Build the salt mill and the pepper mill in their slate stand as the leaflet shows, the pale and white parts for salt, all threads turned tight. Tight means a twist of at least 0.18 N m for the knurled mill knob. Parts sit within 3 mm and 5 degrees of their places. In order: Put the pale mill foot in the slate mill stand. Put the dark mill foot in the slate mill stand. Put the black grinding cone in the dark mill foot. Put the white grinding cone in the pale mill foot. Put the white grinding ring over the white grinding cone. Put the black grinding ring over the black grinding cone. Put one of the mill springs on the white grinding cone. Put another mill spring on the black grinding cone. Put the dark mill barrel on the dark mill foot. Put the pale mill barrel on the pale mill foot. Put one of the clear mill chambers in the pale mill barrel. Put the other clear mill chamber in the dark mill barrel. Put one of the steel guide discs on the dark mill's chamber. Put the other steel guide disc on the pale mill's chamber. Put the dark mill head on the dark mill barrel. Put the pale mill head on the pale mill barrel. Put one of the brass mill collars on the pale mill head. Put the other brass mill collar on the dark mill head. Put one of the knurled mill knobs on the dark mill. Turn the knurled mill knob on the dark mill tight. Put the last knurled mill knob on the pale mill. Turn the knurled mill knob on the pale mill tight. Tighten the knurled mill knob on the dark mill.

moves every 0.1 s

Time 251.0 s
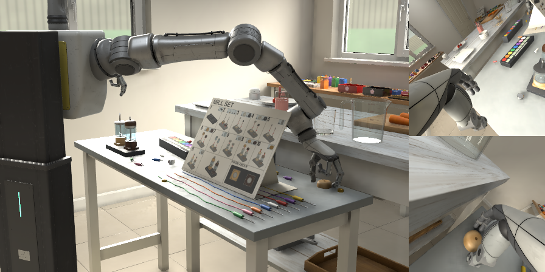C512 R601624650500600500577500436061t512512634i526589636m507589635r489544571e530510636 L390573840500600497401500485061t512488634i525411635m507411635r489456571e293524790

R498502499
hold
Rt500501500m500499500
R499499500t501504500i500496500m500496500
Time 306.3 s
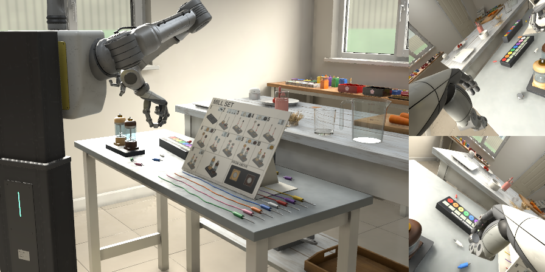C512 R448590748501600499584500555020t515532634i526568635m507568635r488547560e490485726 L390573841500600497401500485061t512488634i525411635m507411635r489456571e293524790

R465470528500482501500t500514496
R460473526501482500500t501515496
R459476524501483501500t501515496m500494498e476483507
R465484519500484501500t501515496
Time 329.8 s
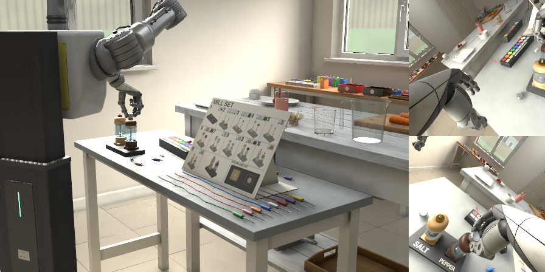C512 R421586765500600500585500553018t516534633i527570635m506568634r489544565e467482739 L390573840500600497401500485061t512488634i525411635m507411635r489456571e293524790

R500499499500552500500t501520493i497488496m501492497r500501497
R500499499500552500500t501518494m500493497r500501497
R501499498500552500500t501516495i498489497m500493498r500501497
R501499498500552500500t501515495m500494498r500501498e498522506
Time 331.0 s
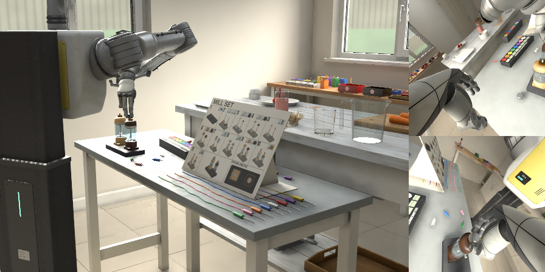C512 R421586765501600500485500401019t516533633i526570635m507568634r489546560e477506740 L390573841500600497401500485061t512488634i525411635m507411635r489456571e293523790

R501499498501552501500t501515495
R502499498501552501500t501516495
R502499498501552501500t501516495m500494498e540500472
R501499498500552501500t501517495i498489497
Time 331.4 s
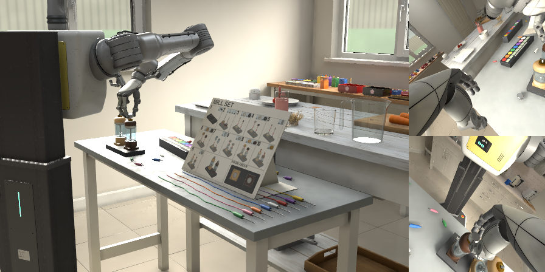C512 R421586765502600500428501431019t516533633i526570635m507568634r489546560e493508730 L390573841500600497401500485061t512488634i525411635m507411635r489456571e292524790

R500498498501553501500t501517495
R500498498501541502500t501517495
R501498498501521502500t501517495i498490497
Rt501516495
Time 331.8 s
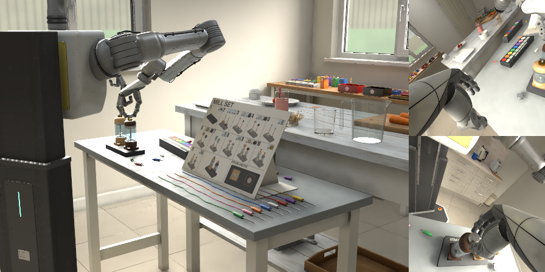C512 R421586765500600500402500481019t516534634i526570635m507568634r489546560e503505720 L390573840500600497401500485061t512488634i525411635m507411635r489456571e292524790

R500499499t501515496i498490497m500495498
Rt501514496
Rt501514496i498491497
Rt500513496m500496498
Rt500506498i499496499m500498499
Rt500501500i501500500m500500501
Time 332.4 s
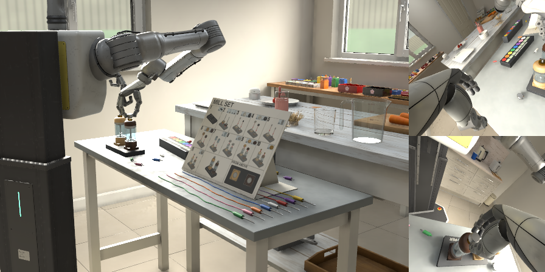C512 R421586765500600500402500480020t516532634i526570635m507568634r489546560e504505720 L390573841500600497401500485061t512488634i525411635m507411635r489456571e293524790

Rt500499500i500501500m500501500
hold
Ri499501500m500501500
Rt500499500i500502500m500502500
Rt500498500i500503500m500503500
Ri500502500
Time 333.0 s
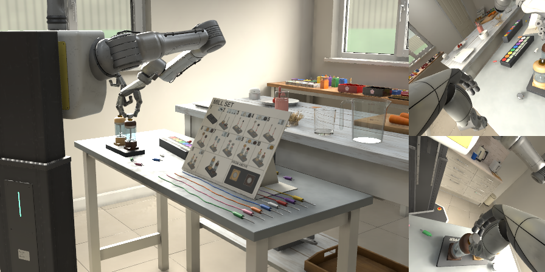C512 R421586765500600500402500480026t515530634i526573635m507572635r489546560e504505720 L390573841500600497401500485061t512488634i525411635m507411635r489456571e293524790

Ri500501500
Rt500499500m500501500r500498504
R500499499500487500500t500499500r500497507
R500499499500466500500t500498500r500497507
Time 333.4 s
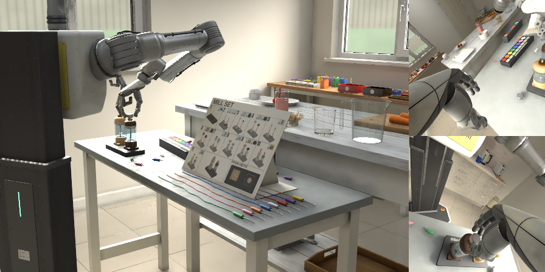C512 R421586765500600500405500467029t515528634i526574635m507573635r489544565e503506721 L390573840500600497401500485061t512488634i525411635m507411635r489456571e293524790

R500500499500453500500r500499506
R499500499500448500500m500501500r500500504
R499499499500448499500
R500498499500448499500r500500502e456495529
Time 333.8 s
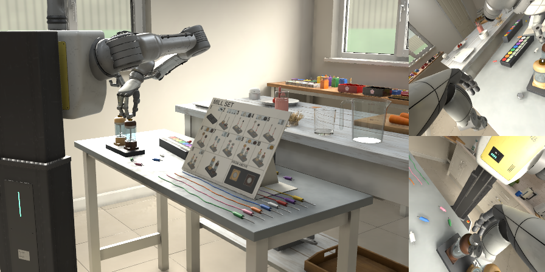C512 R421586765499600500444500417030t515527634i526574635m507574635r489543570e490509732 L390574841500600497401500485061t512488634i525411635m507411635r489456571e293524790

R500498498500447499500
R500499498500447499500
R500500499500448499500
R500499499500448499500
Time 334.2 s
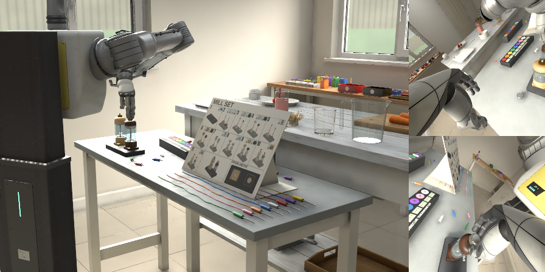C512 R421586765499600500526500403031t515527634i526574635m507574635r489543571e474505741 L390573841500600497401500485061t512488634i525411635m507411635r489456571e293524790

R500499498501448499500
R501498498501448499500
R501498499501447499500
R501499499500448499500e485478501
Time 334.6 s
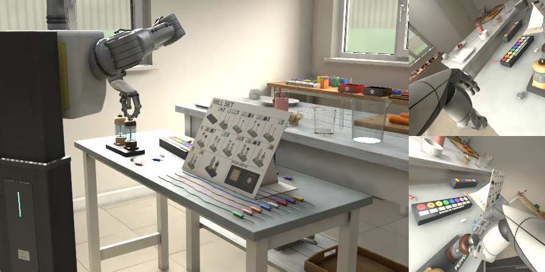C512 R421586765499600500585501448031t515527634i526574635m507574635r489543571e465499743 L390573841500600497401500485061t512488634i525411635m507411635r489456571e293524790

R500499498500448499500
R500499499501448499500
R500499499501448500500
R501498498500448500500
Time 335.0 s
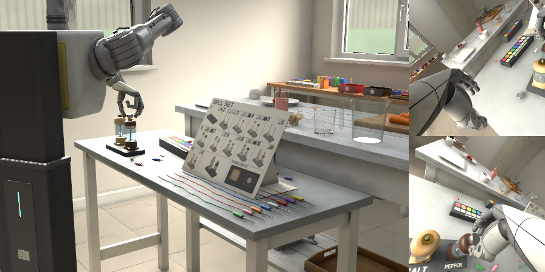C512 R421586765499600500598501522031t515527634i526574635m507574635r489543571e463489742 L390573841500600497401500485061t512488634i525411635m507411635r489456571e293523790

R501498498500449500500
R500499499501449500500e517480487
R500499498501462500500
R500499498500482500500
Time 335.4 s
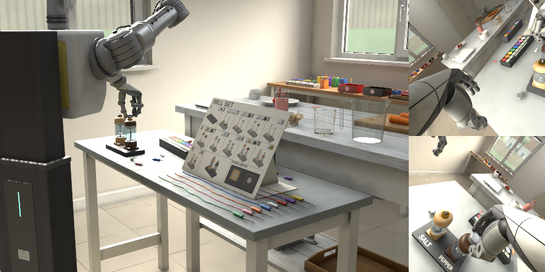C512 R421586765500600500566500575031t515527634i526574635m507574635r489543571e469481737 L390573840500600497401500485061t512488634i525411635m507411635r489456571e293523790

R501500499500496500500
hold
hold
Rm500501500
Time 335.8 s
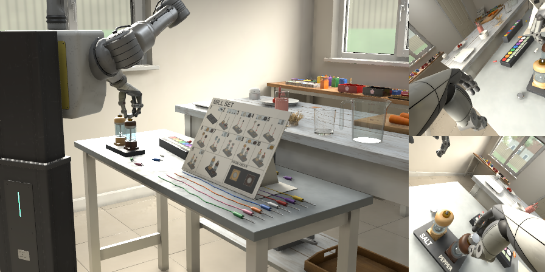C512 R421586766500600500566500575031t515527634i526574635m507574635r489543571e470481737 L390573841500600497401500485061t512488634i525411635m507411635r489456571e293523790

Rt500503500i500496500m500497500
R500499498t501504500i500495500
Ri500495500m500496500
Rt500503500m500496500
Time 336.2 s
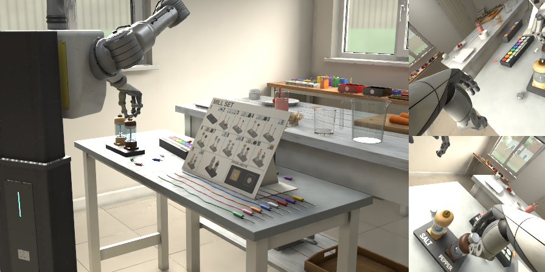C512 R421586765500600500566500575024t515530634i526570636m507571635r489543571e470481737 L390573841500600497401500485061t512488634i525411635m507411635r489456571e293523790

Rt500507499i499496499m500498500r500500499
Rt501517495i498491497m500494497r500500497
Rt501513496i499493498m500496498
Rt501513496i499492498r500500497
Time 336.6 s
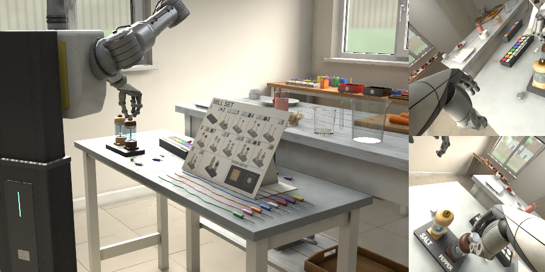C512 R421586765500600500566500575020t516533633i526570635m507568634r489543569e470481737 L390573841500600497401500485061t512488634i525411635m507411635r489456571e293523790

R501499499500513500500t501514496m500496499r500500497
R501499499500534500500t501515495i498491497m500495498r500500497
R500499499500548500500t501515495r500500497
R499499499500551500500t501516495i498490497r500501497
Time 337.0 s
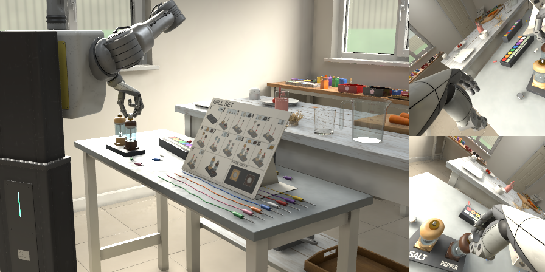C512 R421586765500600500594500534020t516533633i526570635m507568634r489543565e465486740 L390573841500600497401500485061t512488634i525411635m507411635r489456571e293523790

R500499499500551500500t501519494i498487496m500492497r500501497
R501499498500552500500t501520494r500501497
R501499498500552500500t501520494r500501498
R501499499500552500500t501520494e504521503
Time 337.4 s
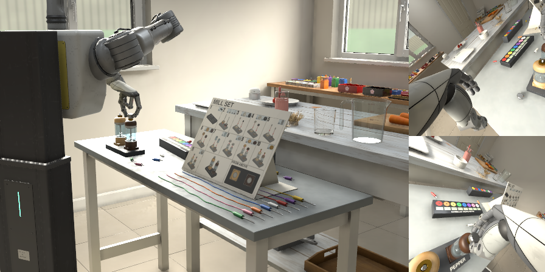C512 R421586765500600500592500460019t516533634i526569635m507568634r489545561e463495743 L390573841500600497401500485061t512488634i525411635m507411635r489456571e293523790

R501499499500552500500t501519494i498488497m499493498r500502499
R501499499500551500500t501518495i498489497m499494498
R501499499500551500500t501517495
R501499498500552500500t500515495i498490497m500495498
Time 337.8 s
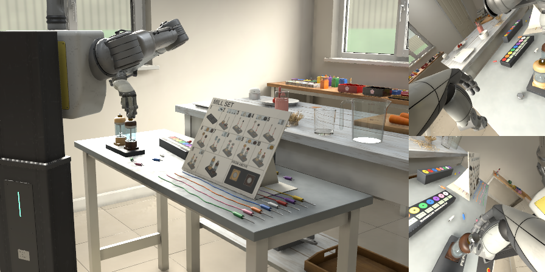C512 R421586765501600500539500408019t516533634i526569636m506568634r489547560e468503743 L390573841500600497401500485061t512488634i525411635m507411635r489456571e293523790

R502499498500552501500t500514496
R501500498501552501500t500512497i499491498m500496499
R501499499501552501500t500512497m500497499e535510483
R501499498500552501500t500512497i499492498
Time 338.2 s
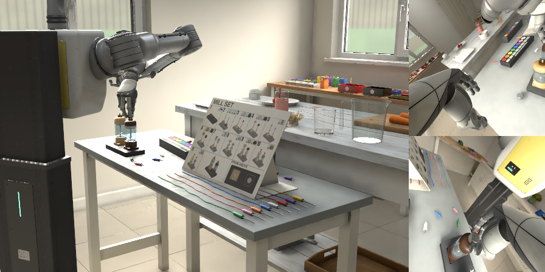C512 R421586765501600500474500403020t516532634i527569636m506568634r489547560e482508737 L390573841500600497401500485061t512488634i525411635m507411635r489456571e293523790

R502500498500552501500t500511497i498493498
R501500498501551501500t499510497m500498499
R501499498501551501500t499509498i498494498m500499500e537496470
R501499498501552501500t499508498i499494498
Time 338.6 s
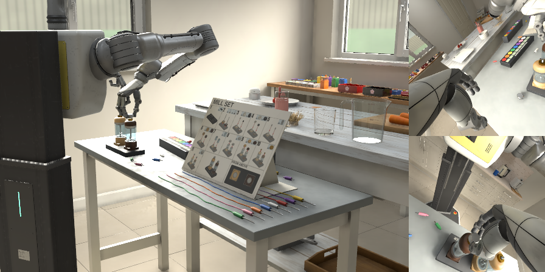C512 R421586765501600499415501447020t515532634i526569636m506568634r489547560e498508726 L390573841500600497401500485061t512488634i525411635m507411635r489456571e292523790

R501499498501539501500t499509498
R501499498501519501500t499510497
Rt499510497m500498499
Rt499510497
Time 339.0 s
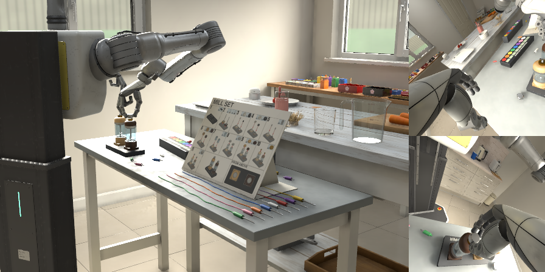C512 R421586765500600500402500481020t516532634i526569636m506568635r489547560e504506720 L390573841500600497401500485061t512488634i525411635m507411635r489456571e293524790

Rt499511497i499493498m500497499
Rt499511497
Rt500505499i499496499m500499500
Rt500499500i499500500m500501500
Ri500501500
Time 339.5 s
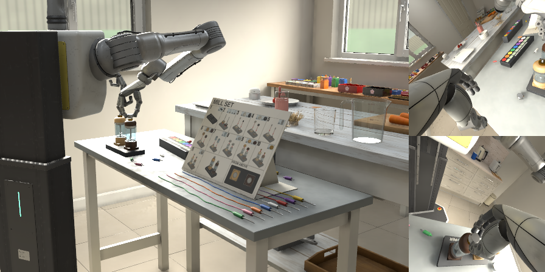C512 R421586765500600500402500481022t515530634i526570636m506569635r489547560e504506720 L390573841500600497401500485061t512488634i525411635m507411635r489456571e293524790

Ri500501500m500501500
Rt500500499i500501500m500501500
Rt500499500i500502500m500502500
Rt500497500i500503500m500504500
hold
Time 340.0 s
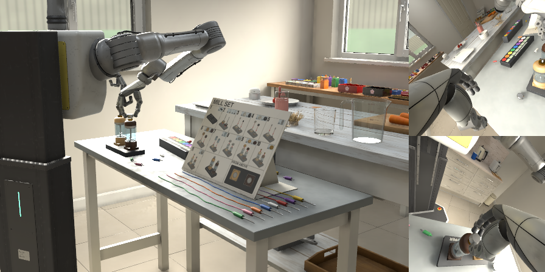C512 R421586765500600500402500481027t515529634i526573636m506572635r489547560e504506720 L390573841500600497401500485061t512488634i525411635m507411635r489456571e293524790

Rt500499500
Ri500501500r500498505
R500499499500487500500r500497507
R500499499500466500500r500497507
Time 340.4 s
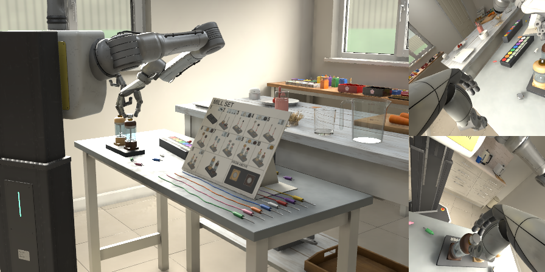C512 R421586765500600500403500474030t515528634i526574636m506574635r489544565e503506721 L390573840500600497401500485061t512488634i525411635m507411635r489456571e293524790

R500500499500453500500t500499501r500499505
R499500499500448500500r500500504
R499499499500448499500
R500498499500448499500
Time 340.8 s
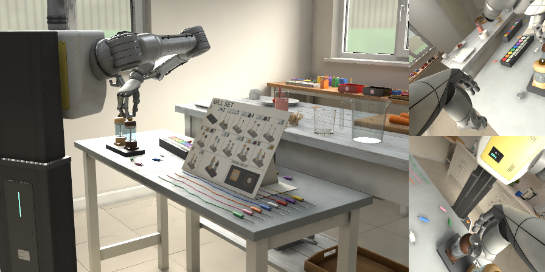C512 R421586765499600500452500412031t515527635i526574636m506574635r489543571e490510732 L390574841500600497401500485061t512488634i525411635m507411635r489456571e293524790

R500499498500448499500
R500499498500448499500e458491522
R500499499500447499500
R501499499500447499500
